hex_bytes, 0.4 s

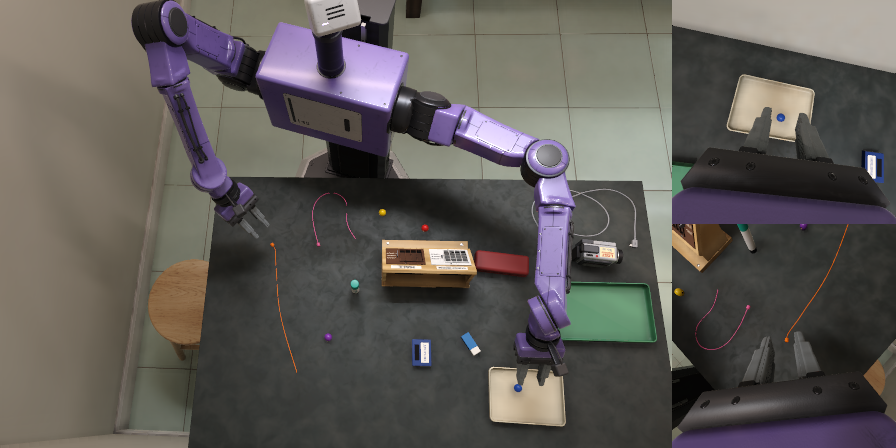R -278 1323 441, 42 83 -37, -66 0 -76, 30. L 371 1324 67, -2 81 -59, -100 0 4, 35. Base. Camera 1447, -5 95 32, 100 6 0

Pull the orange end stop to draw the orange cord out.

8157F57A1800800800AE581E7FD7AD7FE80B8029FB800800800
